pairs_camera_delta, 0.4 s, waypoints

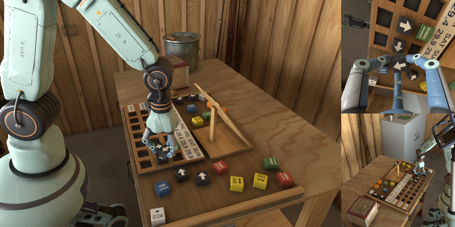R -18 112 733, 5 85 53, 100 -7 3, 40, tips 0 -28 146, 24 14 147, -24 13 146. Base. Camera 586, -4 -85 -53

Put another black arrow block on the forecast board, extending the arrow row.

position x=-23 y=-34 z=+56 rotation rx=-1.1 ry=-29.7 rz=-18.4 grip=-15 thumb thumb_x=+0 thumb_y=+3 thumb_z=-1 index index_x=-5 index_y=-2 index_z=-2 middle middle_x=+4 middle_y=-3 middle_z=-2 | base forward=+0 left=+0 turn_left=+0.0
